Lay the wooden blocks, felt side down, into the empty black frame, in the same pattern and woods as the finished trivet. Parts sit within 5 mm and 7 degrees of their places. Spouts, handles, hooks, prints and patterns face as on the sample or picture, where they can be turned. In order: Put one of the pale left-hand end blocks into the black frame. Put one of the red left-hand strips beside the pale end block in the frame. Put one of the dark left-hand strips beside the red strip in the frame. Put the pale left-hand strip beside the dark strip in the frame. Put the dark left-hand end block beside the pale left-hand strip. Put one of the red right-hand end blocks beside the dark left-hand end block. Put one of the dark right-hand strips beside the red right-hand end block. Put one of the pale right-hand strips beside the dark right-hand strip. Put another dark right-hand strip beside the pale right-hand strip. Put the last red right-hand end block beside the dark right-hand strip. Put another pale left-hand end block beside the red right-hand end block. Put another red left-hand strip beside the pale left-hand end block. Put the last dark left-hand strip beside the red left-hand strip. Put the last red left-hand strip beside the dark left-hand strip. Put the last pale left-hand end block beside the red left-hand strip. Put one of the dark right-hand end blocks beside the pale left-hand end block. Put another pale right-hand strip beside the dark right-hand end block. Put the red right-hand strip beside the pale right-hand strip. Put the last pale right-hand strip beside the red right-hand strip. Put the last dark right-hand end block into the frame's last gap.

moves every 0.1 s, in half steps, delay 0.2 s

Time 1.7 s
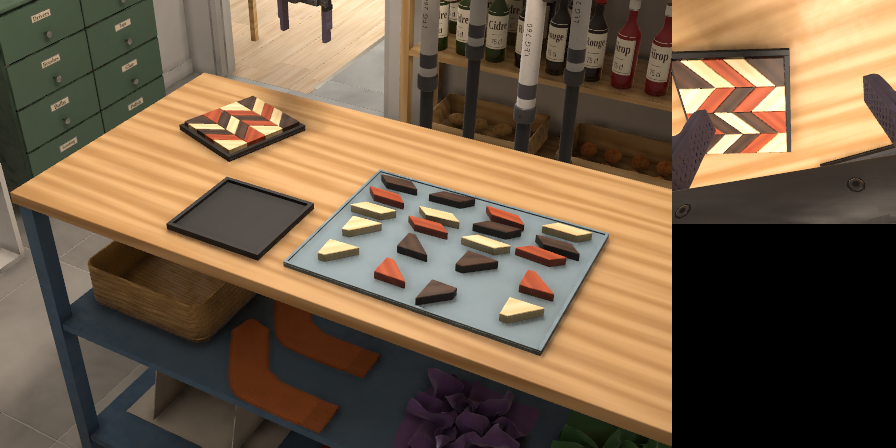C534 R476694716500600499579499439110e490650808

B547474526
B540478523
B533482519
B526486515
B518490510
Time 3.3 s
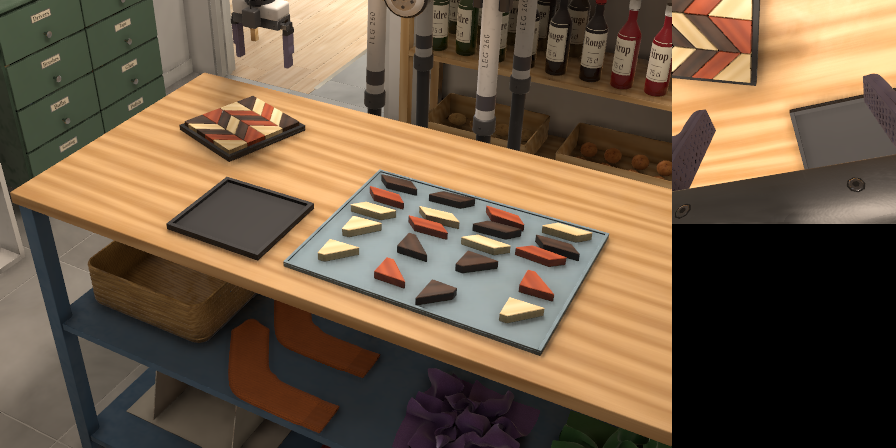C534 R458694685500600499586499448110e457650775

R518500471500552500460e498490472
R520506468500560500470e492502465
R523512467501564498500e495496464
R524516465501564498500e493502463
R524516465500562500500e490512466
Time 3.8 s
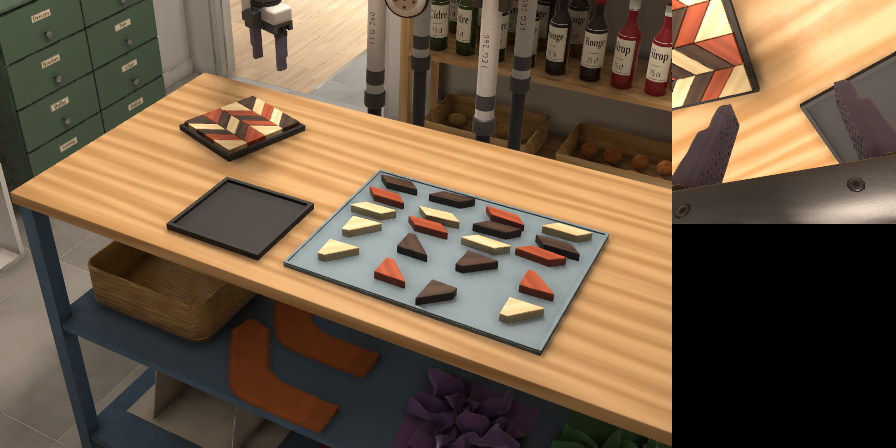C534 R462694679500600500560499420070e457647768

R522518464500562500500e492510465
R522518464498564499500e491518464
R524518465498564499500e492514465
R523518467500564500500
R521518466500564500500e498504463
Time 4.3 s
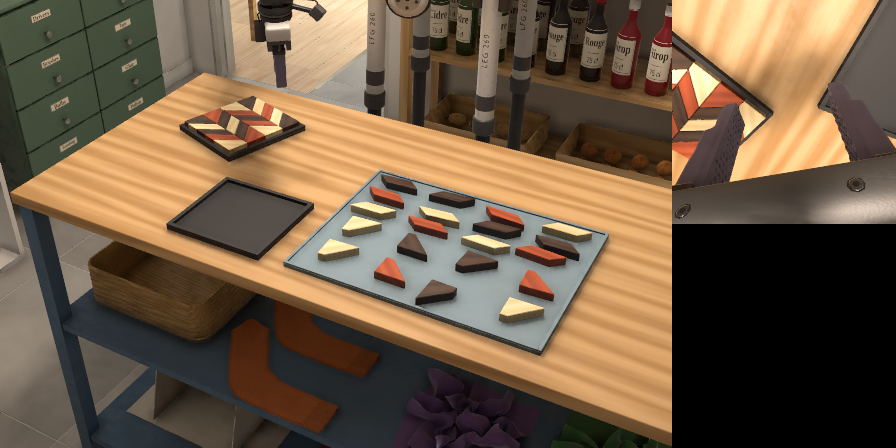C534 R468698669501600500505499400063e455649758

R522516464498564499500e493518463
R522518464498562499500
R524518465498562499500
R524518465498564499500e498516463
R523518467498564499500e496522462
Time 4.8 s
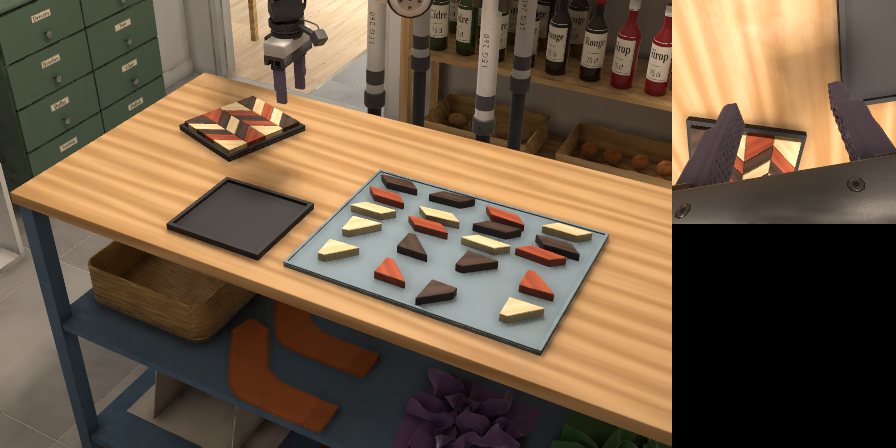C534 R473703659502600498449500414063e454651749

R521518466498564499500
R522516464498564499500
R522518464498562499500
R522518464498562499500e503516461
R521518466497564501500e501522461
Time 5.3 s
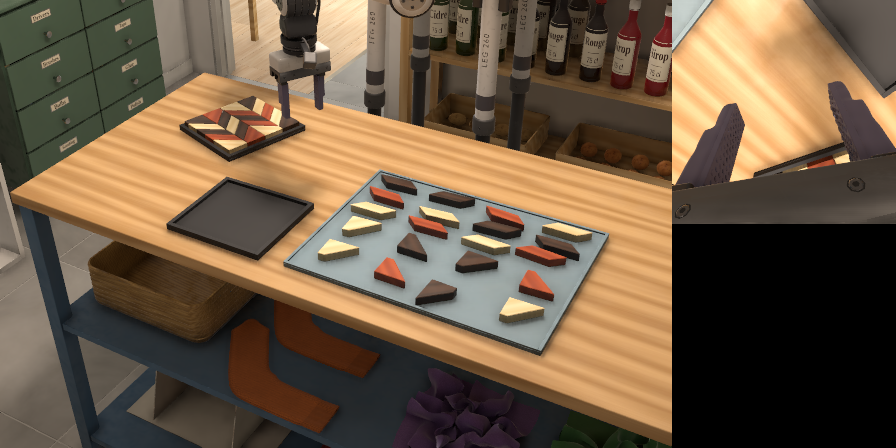C534 R479708650501600497410500457063e454652739

R521518466499564502500
R524516465499564502500
R524518465498564499500
R521518466497562501500
R519518465497562501500
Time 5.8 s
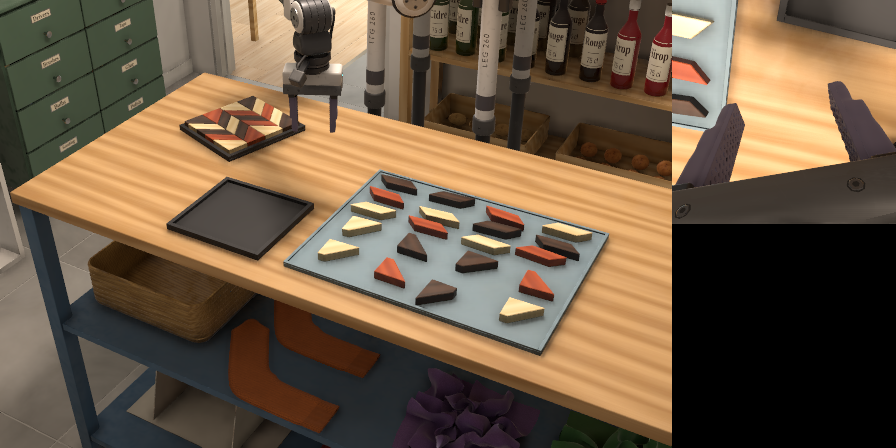C534 R485713640499600496401499514063e456653728

R521516466497564501500e509522458
R521518466497564501500e509526458
R521520466497564501500e516512457
R521516466499562502500
R523516467500562500500
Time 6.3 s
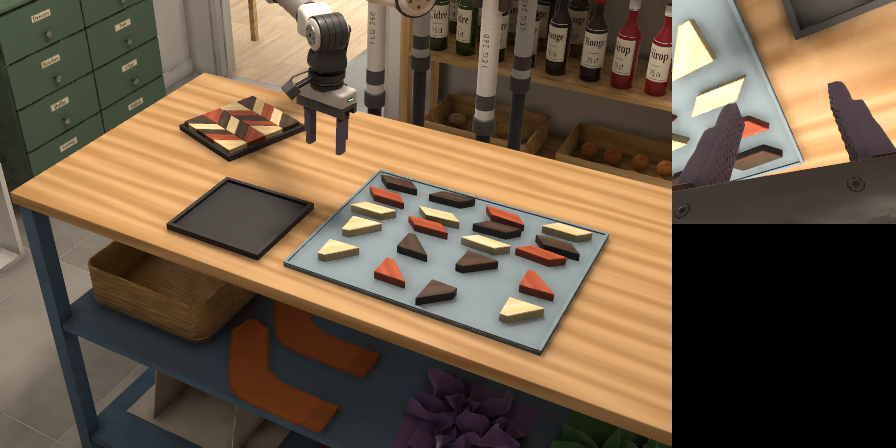C534 R491717631496600496425500567063e460654717

R521518466499564502500
R521518466499564502500
R523518467497564501500
R523520467497562501500
R521528466499562502500
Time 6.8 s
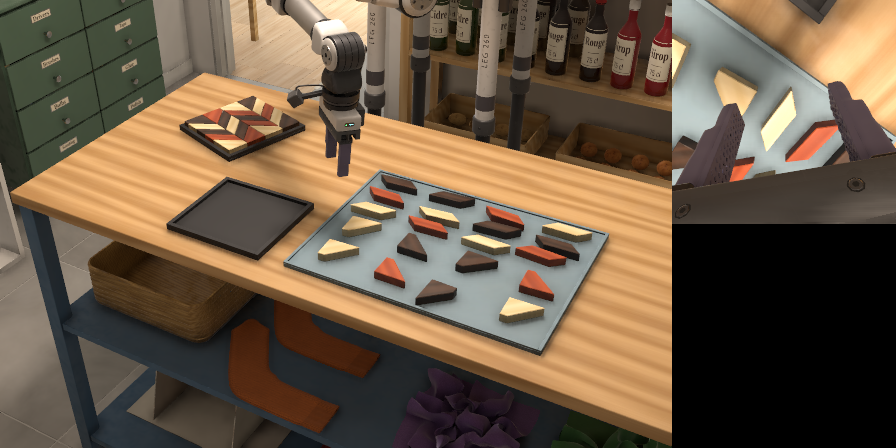C534 R496722621493600499475499597063e466654705

R521540466499562502500
R519552469499556502500
R516558477500546500500
R511548486500530500500
R506534492500516500500
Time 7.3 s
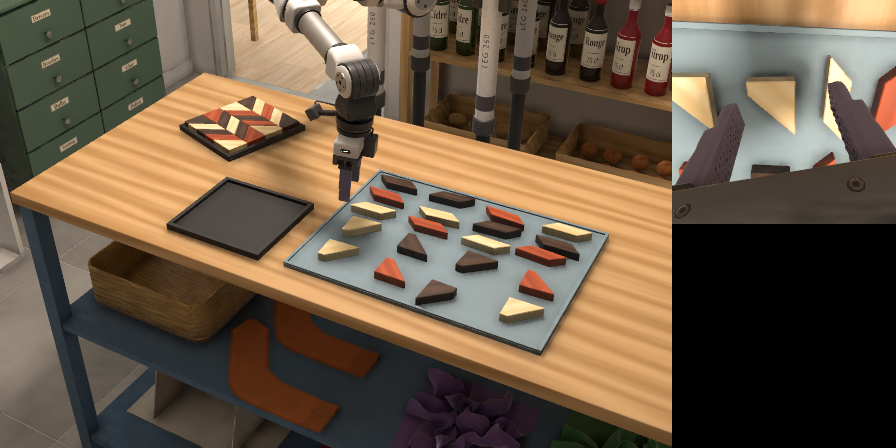C534 R502731613493600502531500595063e473658694

R502516496
hold
hold
hold
R499510497
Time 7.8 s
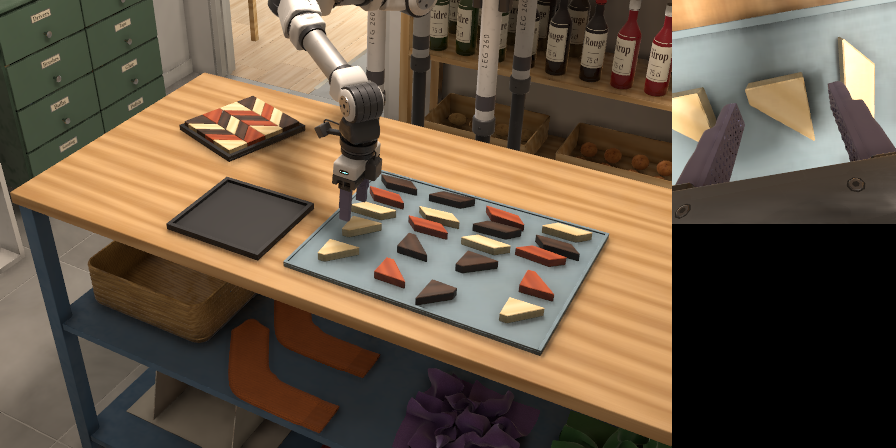C534 R503739610493600504545500589063e475662690

R496518494
R496522494500502500500
R496520494497502501500
R498520495
R499520497500500500500
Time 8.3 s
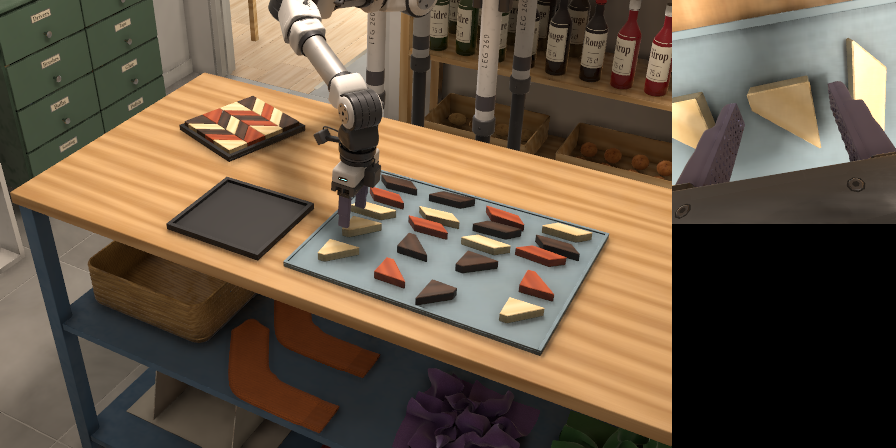C534 R503743609493600504545500589063e475664690

R498516499
R500510500
hold
hold
R500500500500500500475
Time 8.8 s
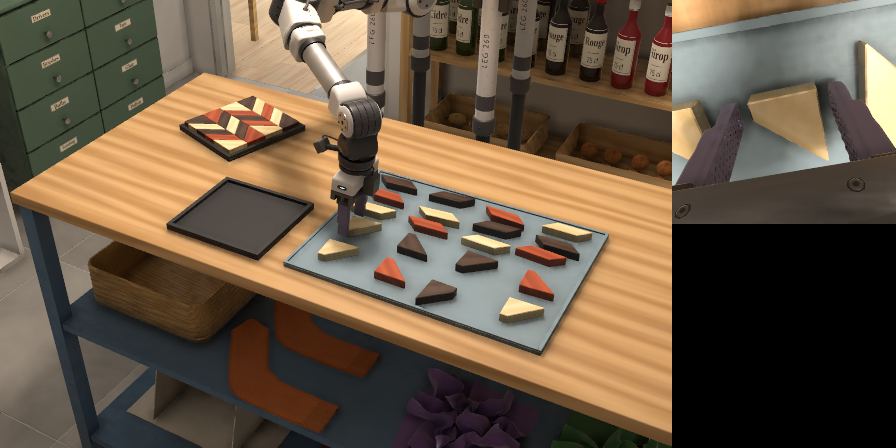C534 R502747609493600503545500589063e476666689

hold
hold
hold
hold
hold
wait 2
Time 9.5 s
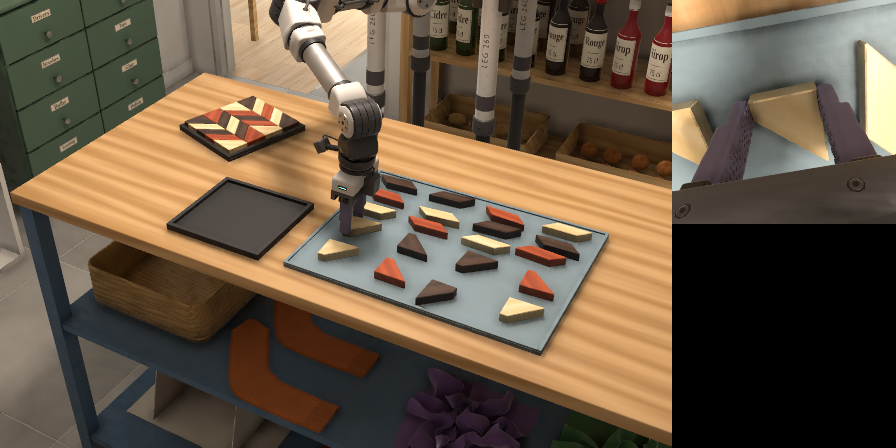C534 R502747609493600503545500589048e476666689

R500488500
R497476501
R493462501500496500500
R482454500500490500500
R457458501500476500500
R429468504500462500500
R406484506500450500500
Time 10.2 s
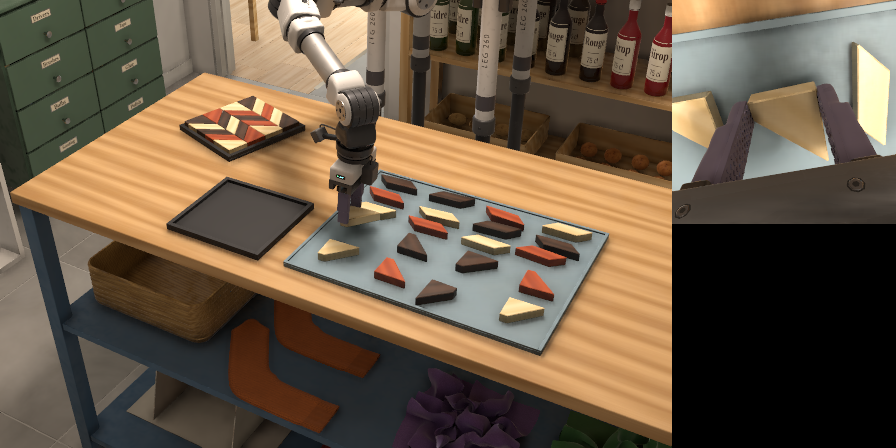C534 R501740609493600503542500591048e475662691

R394494504500444500500
R389500504500442500500
R389500504500440500500
R388500506500438500500
R388500506499438502500
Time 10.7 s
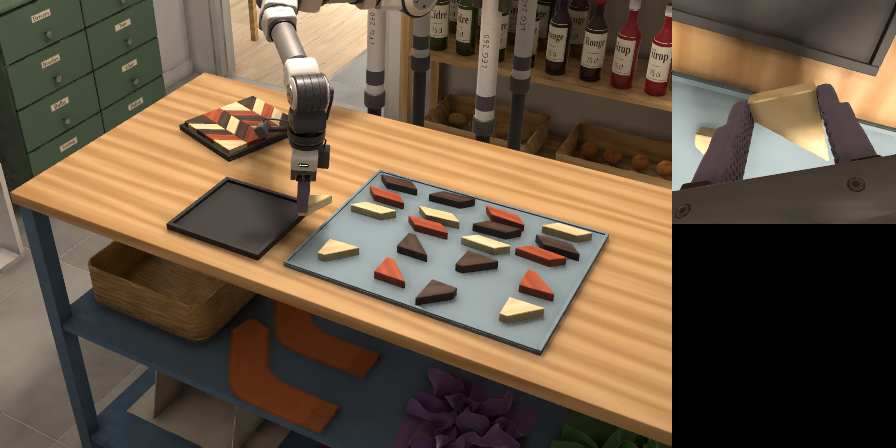C534 R476735611493600499499501600048e467663699

R391500505499440502500
R391500505500440500500
R389506504500438500500
R391512505499440502500
R403518504499446502500
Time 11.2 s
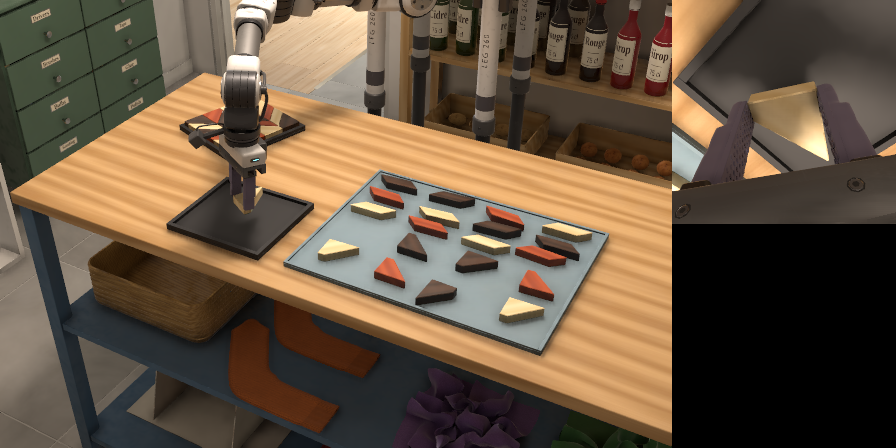C534 R447735613494600495446501584048e463669705

R419520503499454502500
R448518502499468502500
R474514499501484503500
R491506500502494501500
R498502499500498500500
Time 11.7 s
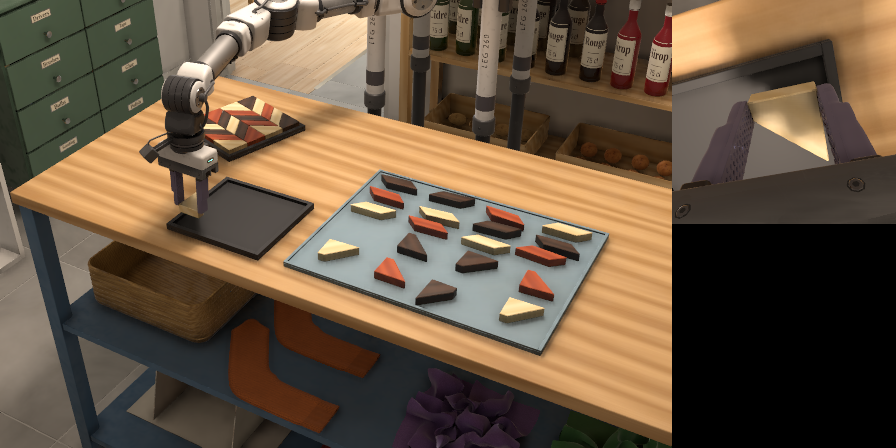C534 R423740615496600492415501553048e464676701

hold
hold
hold
R500504500
R498510499
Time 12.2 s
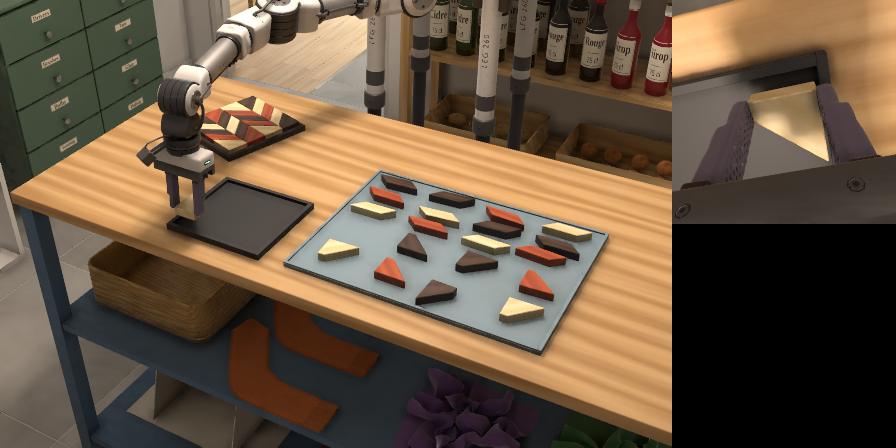C534 R422741615496600492414500550048e465677700

R498512499
R498512499
R498510499
R498510499
R496510498
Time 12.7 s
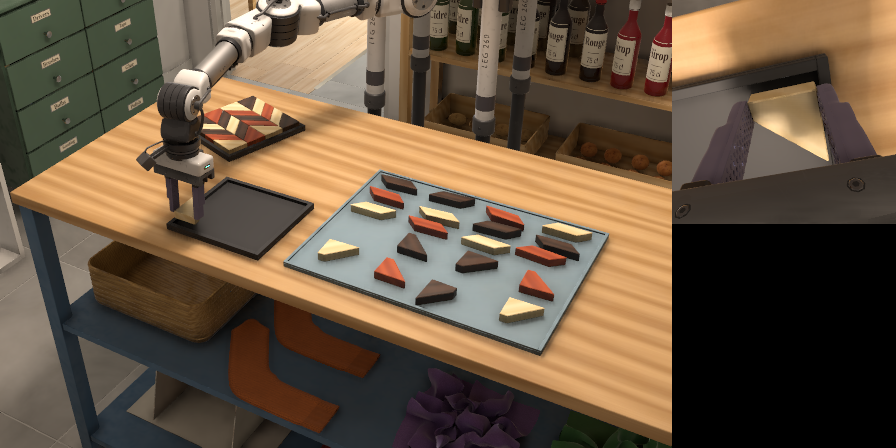C534 R422743614496600492414500550048e465679699

R496510498
R495510497
R495510497
R498510499
R500510500
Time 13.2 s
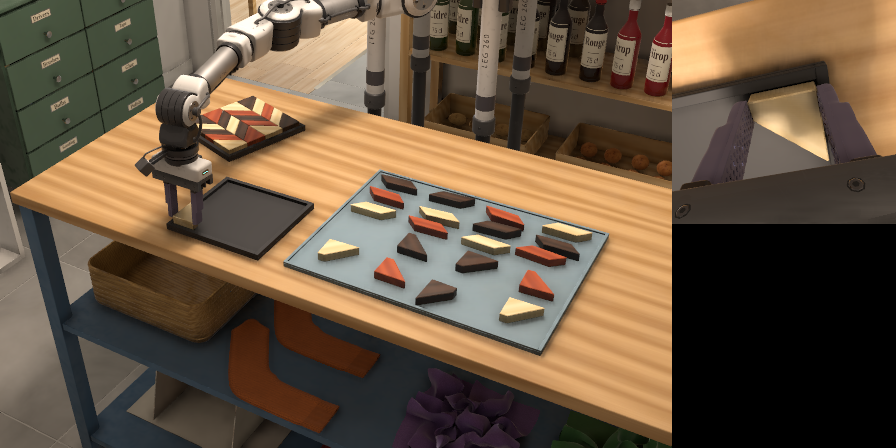C534 R421746614496600492414500550048e466680698

hold
hold
R500504500501500498510
R500504500501500498508
R500504500500500500500
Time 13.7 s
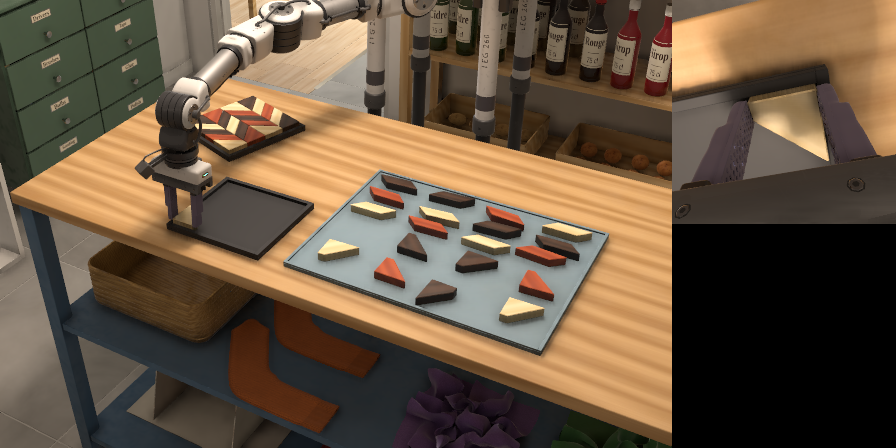C534 R421747614496600492414500550048e466681697

hold
R497494501
R500482500
R504470502
R510458503500496500500
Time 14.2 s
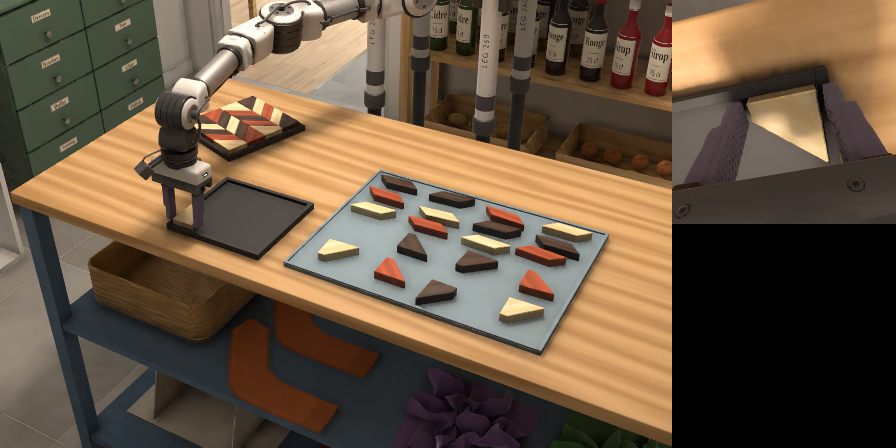C534 R420747614496600493414501550056e467682697

R530456508500486500482
R561462512503472499500
R588476520503462499500
R609490524503452499500
R618498528503448499500
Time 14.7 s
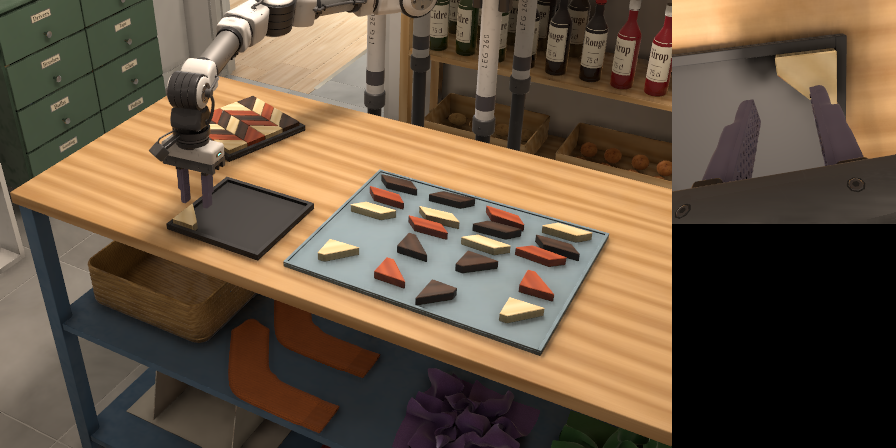C534 R430737616497600493407500538038e463675703

R622500528504446497500
R622500528504446497500
R624502529504444500500
R622502528504444500500
R623500526503446499500
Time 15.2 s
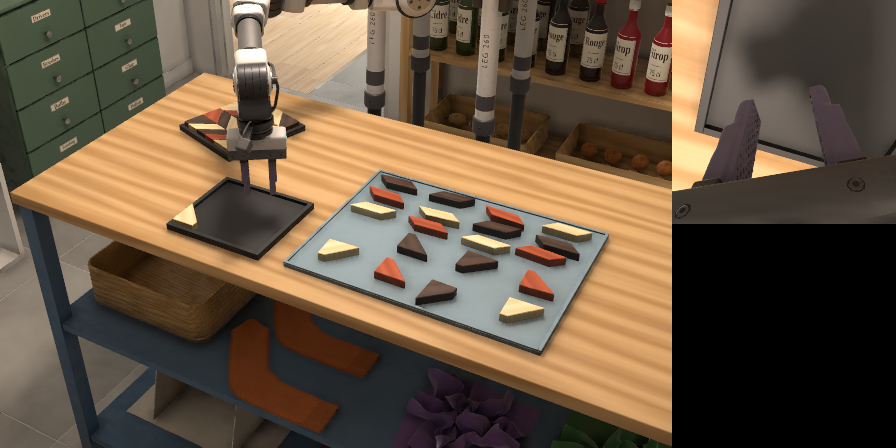C534 R461736622500600495400500491038e457669715

R623500526503446499500
R621500525504446500500
R620502527504446500500
R620506527502446501500
R612512525502448501500
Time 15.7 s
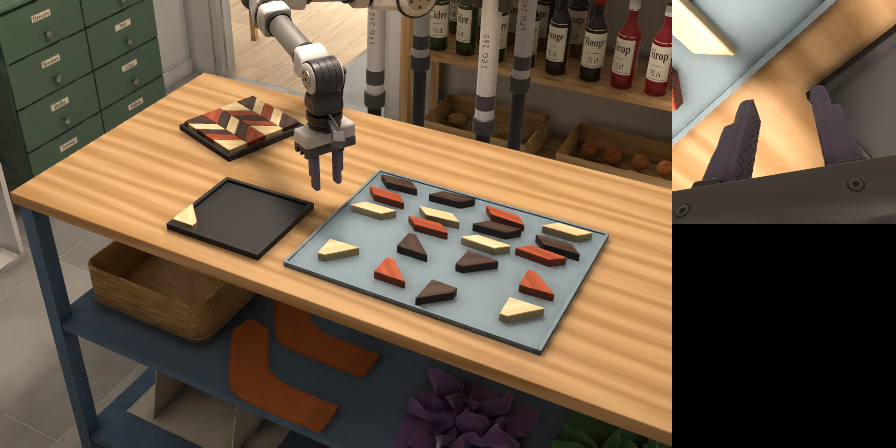C534 R493736628501600498417499444038e458666713

R600516522502454501500
R576518517502466501500
R546516511500480500500
R520510505501490498500
R506504501
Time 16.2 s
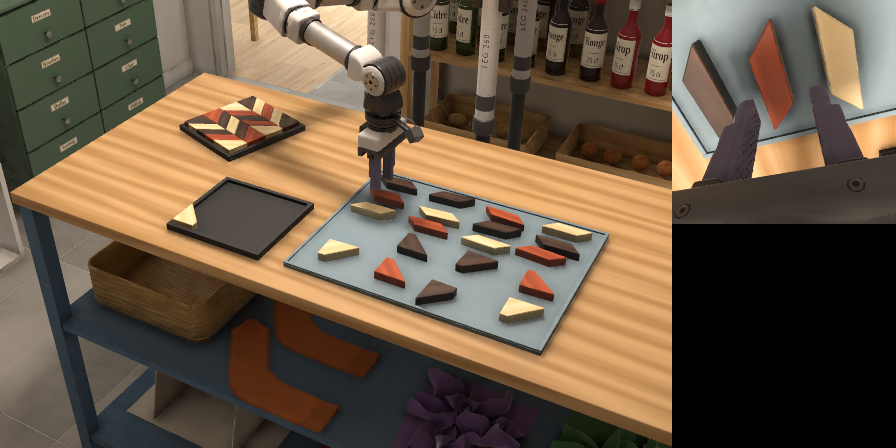C534 R519740634500600499446499416038e463667704

R503500499500500500500
R500500500
hold
R498506499
R498518499
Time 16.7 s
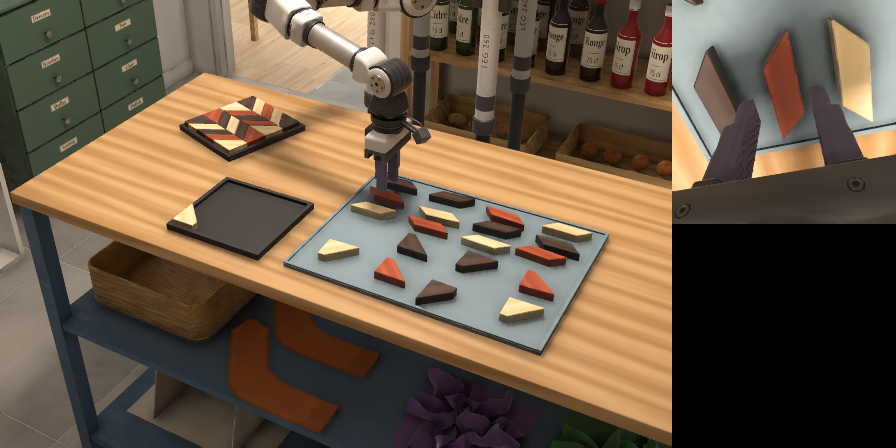C534 R521741634500600499448499414038e464667703

R498524499
R500524500
R500518500
R500514500
R500508500
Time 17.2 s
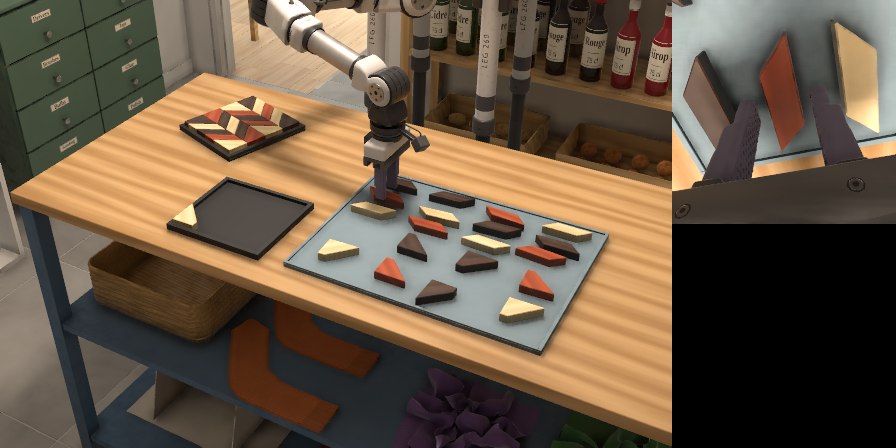C534 R521745634500600499448500414038e464670703

hold
hold
R500500500500500500475
hold
hold
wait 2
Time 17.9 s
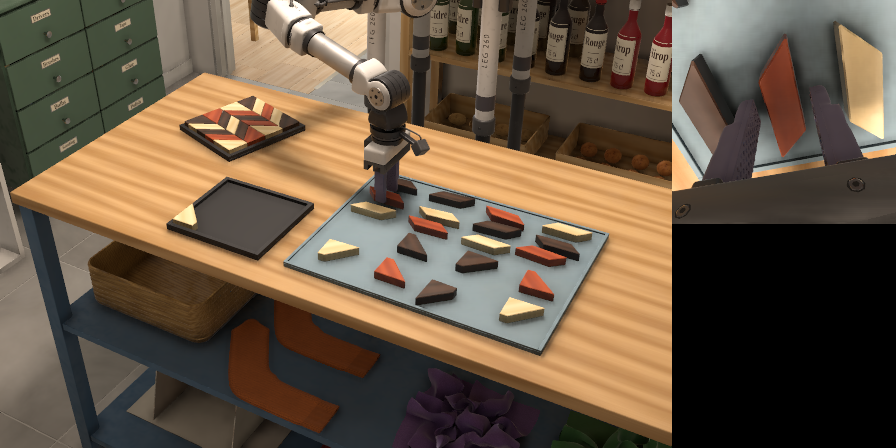C534 R521747634500600499448500414038e464671702

hold
hold
hold
R500488500
R497474501500502500500
R491460500
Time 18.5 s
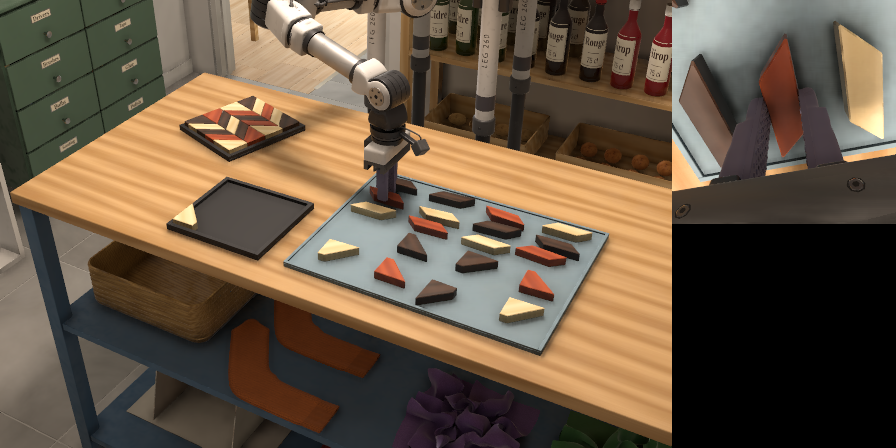C534 R521747634500600499448500414023e464671702

R481456498500504500500
R451460492497512501500
R418470489496520503500e479488539
R393482486496526505500e473498547
R381494485496528505500e476500546
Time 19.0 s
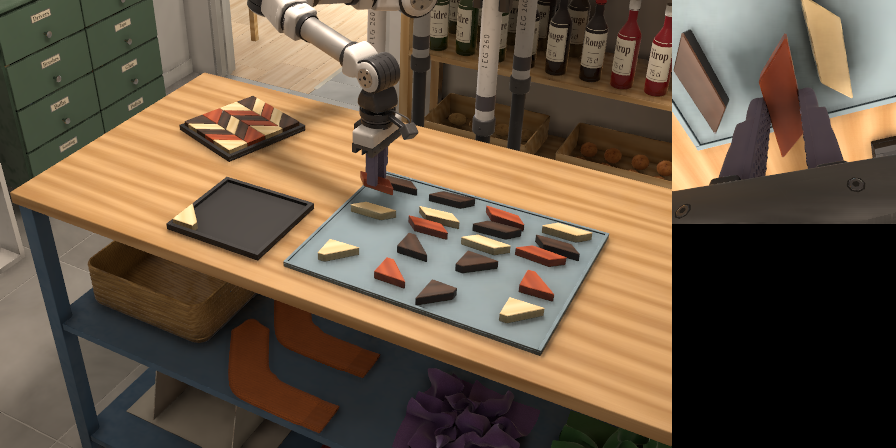C534 R513737633499600498443498418023e462666706

R375500484495530506500
R375502484495530506500
R373500483495530506500
R372500485495532506500
R374500486494532508500
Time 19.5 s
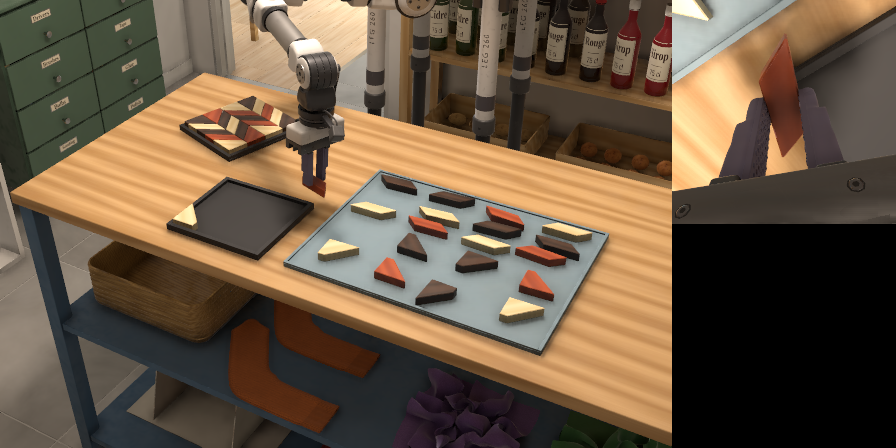C534 R481735630494600495423492436023e457665717

R374500486496530509500
R373504483496530509500
R376510485497528507500
R389518486497526507500
R406520488497522507500
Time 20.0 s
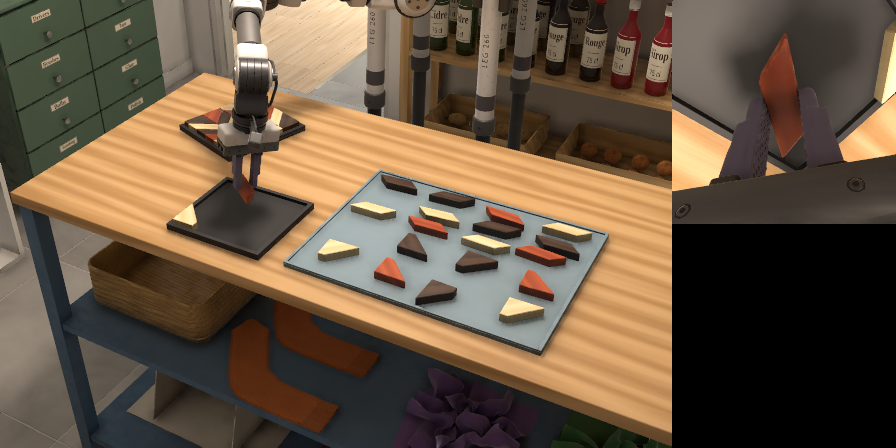C534 R446736627486599494409485461023e455667720

R440518491497514505500
R470514494498508504500
R490506497
hold
hold
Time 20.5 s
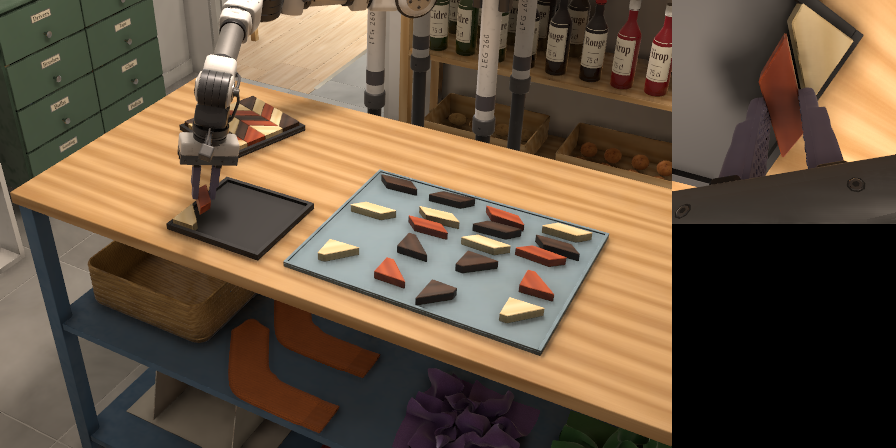C534 R428740625481598495405480475023e456671716

R500500500
hold
R498504499
R496508498
R498512499
R498512499
R498512499
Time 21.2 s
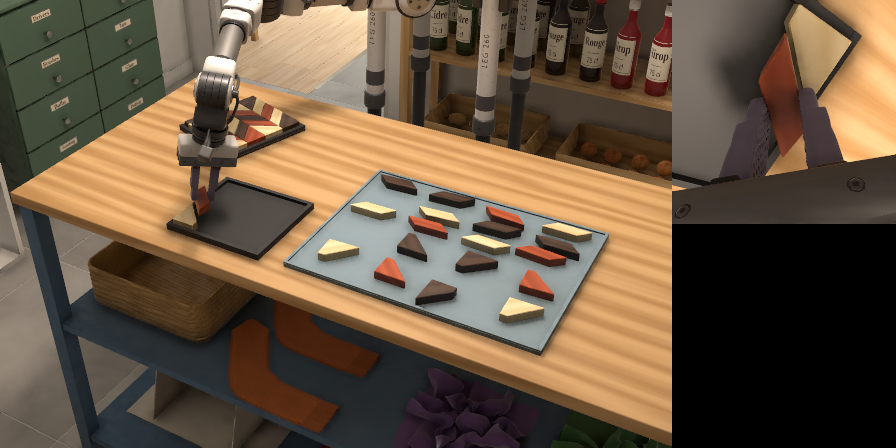C534 R428741625481598494405480475023e456672716

R498510499
R500510500
R498510499
R498510499
R498510499
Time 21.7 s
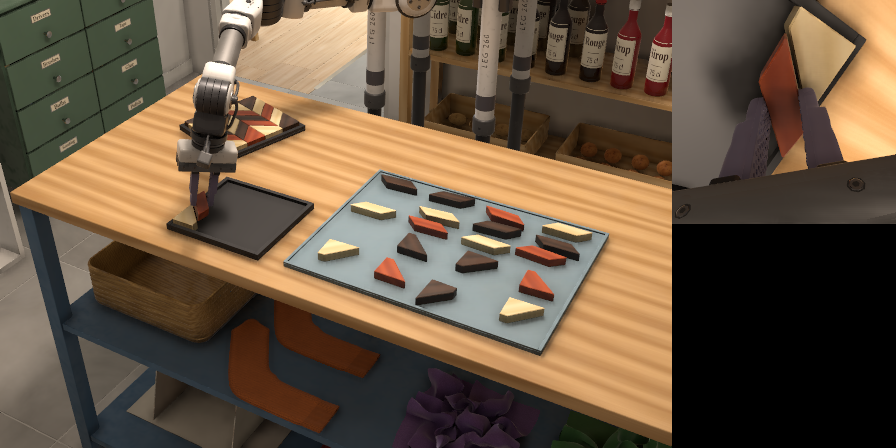C534 R427744625481598495405480475023e456674716

R498510499
R498508499
hold
R500504500
hold
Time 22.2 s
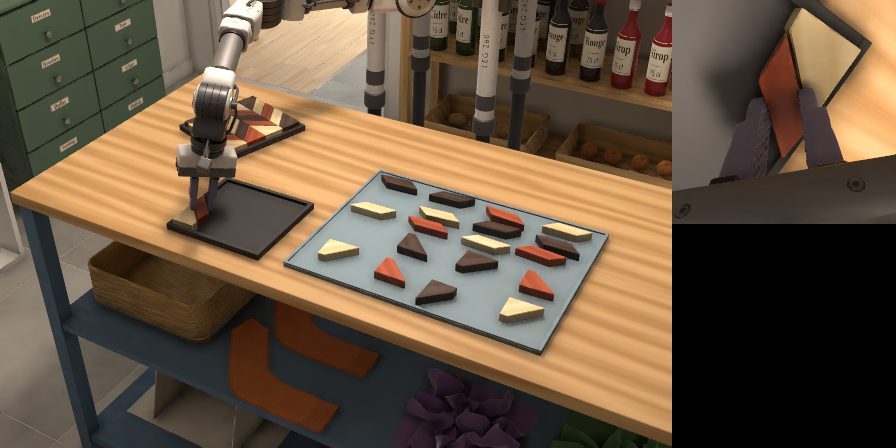C534 R427746625481598495405480475023e456675715

hold
R500500500
hold
hold
hold
R500500500500500500510
R500500500500500500508
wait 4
R500498500
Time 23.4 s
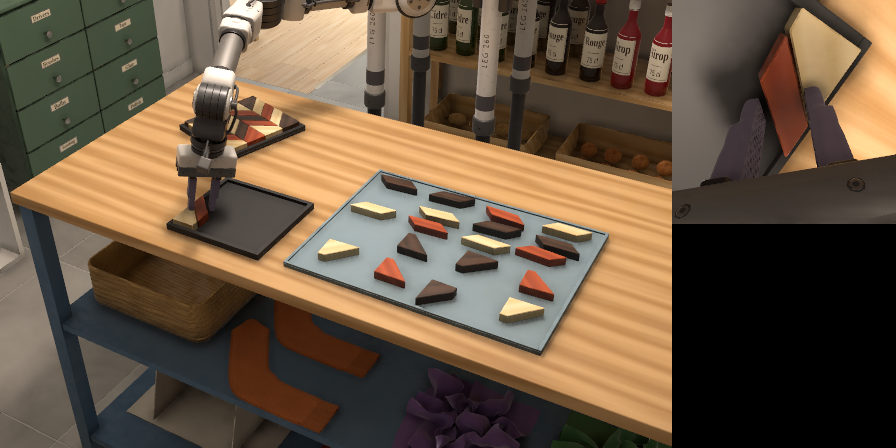C534 R427746625481598495405480475031e456675715

R500488500
R504476502503498499500
R510462503
R526458506501494498507
R556464514499486497500
R584476519502480496500
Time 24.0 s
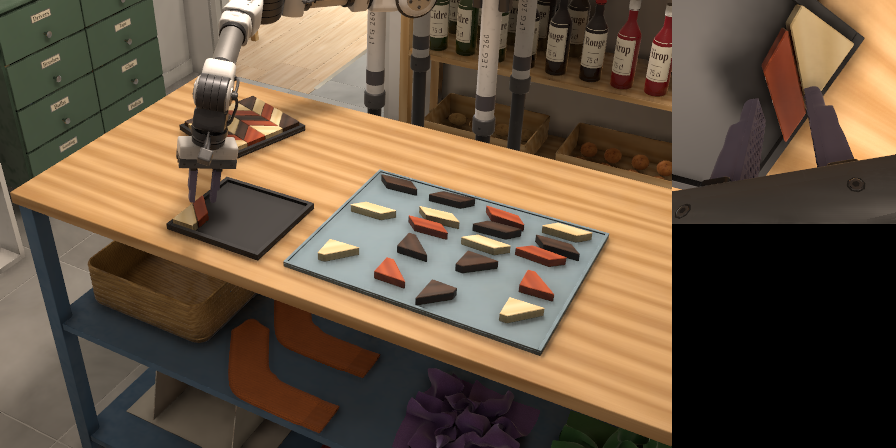C534 R428740625482598495405481474031e456672715

R606490525503476495500
R618498528503472493500
R621500530503470493500
R622500528503470493500
R624502529505472494500
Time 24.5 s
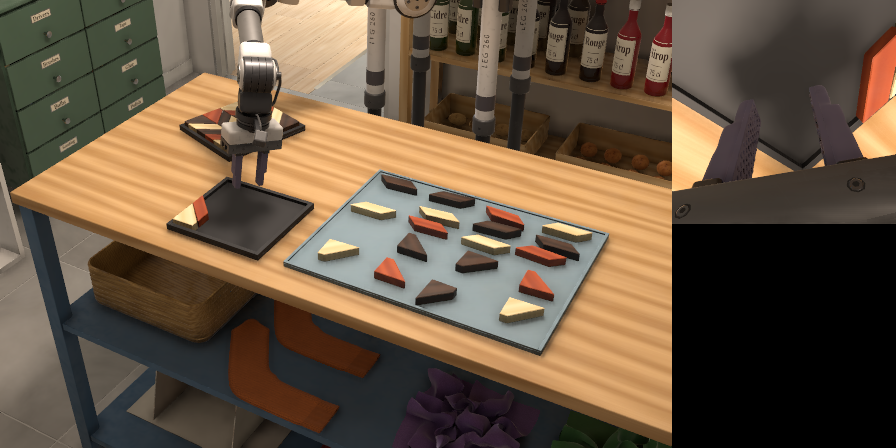C534 R454736630487599493412485454038e454666723

R622502528505472494500
R621500530505472494500
R621500530505470494500
R621500530505470494500
R621502530505472494500
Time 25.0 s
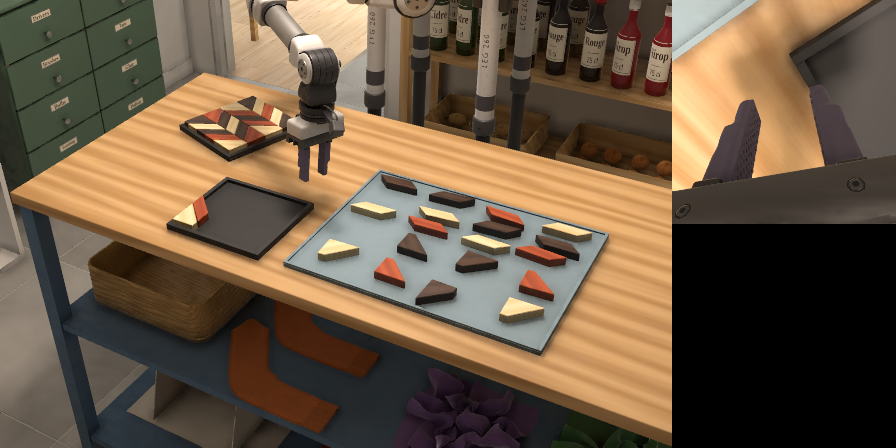C534 R487736637493600494427491432038e455664723

R619506529507472495500
R613512528507472495500
R601516525504476495500
R581518521504482497500
R549514513504488497500
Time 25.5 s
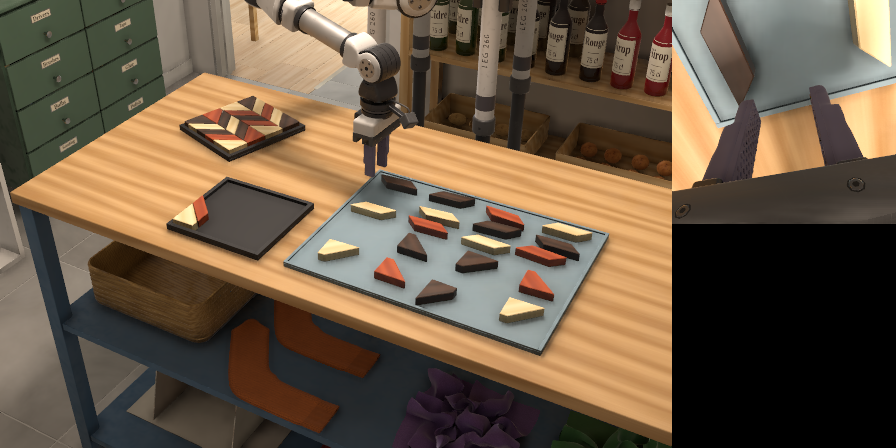C534 R518738644499600498447498415038e459664713

R522510504
R506506501501498498500
hold
hold
R500510500
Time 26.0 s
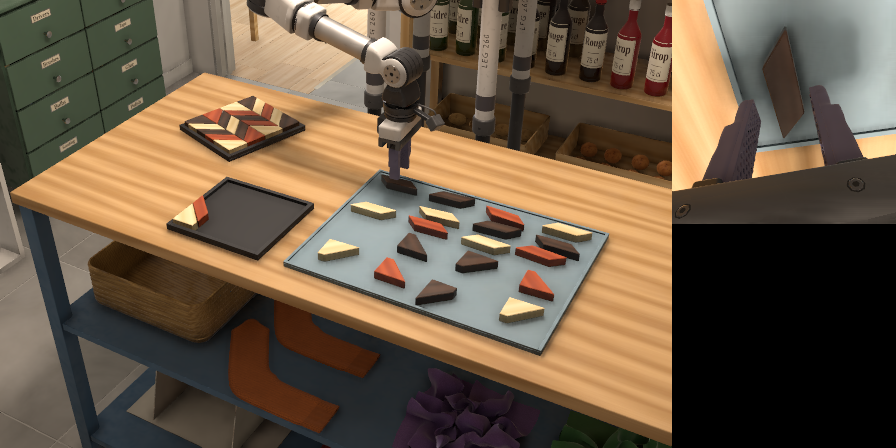C534 R528741646500600500454500411038e462666707

R501522498
R501526498
R500520500
R500514500
R500510500
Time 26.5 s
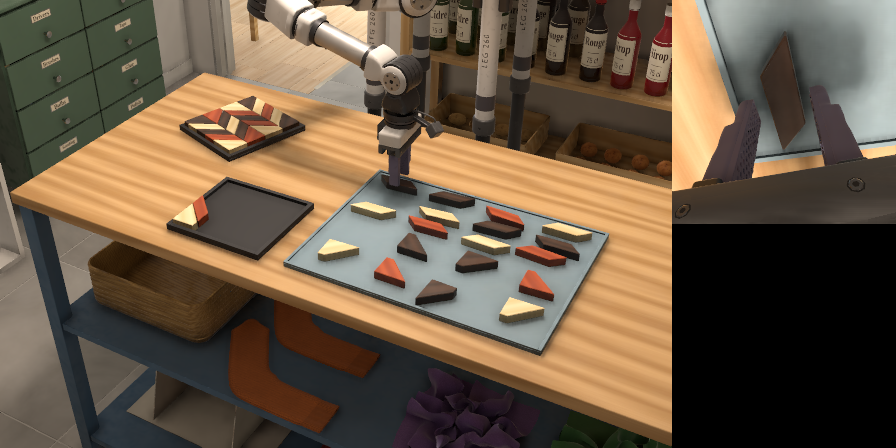C534 R528745646501600500454500411038e462668706

hold
hold
R500500500500500500475
hold
hold
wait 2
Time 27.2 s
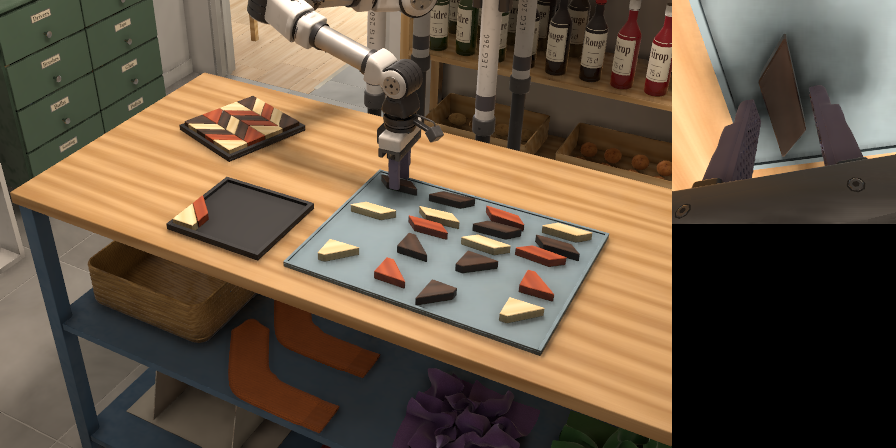C534 R528747646501600500454500411037e462669706

hold
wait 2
R500488500
R497474501
R491462500499502502500
R478454496499504502500
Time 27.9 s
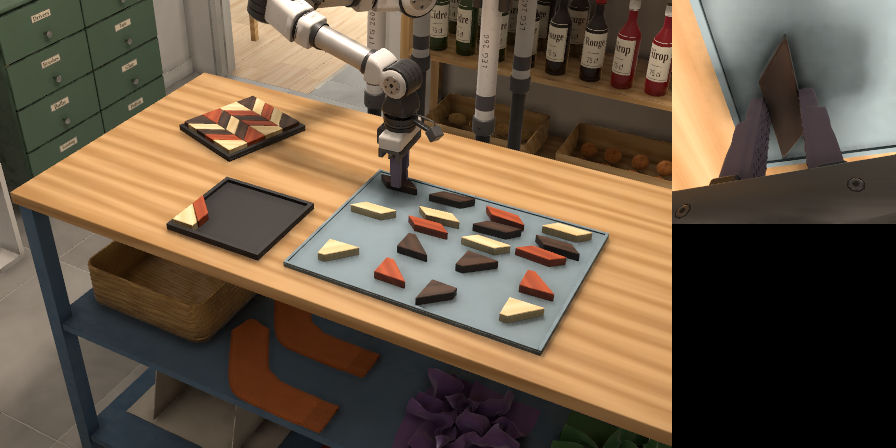C534 R528746646501600500454500411023e462668706

R450458489497512501500
R417470484496522503500
R392484481496528503500
R377494478494532504500
R371500478494534504500
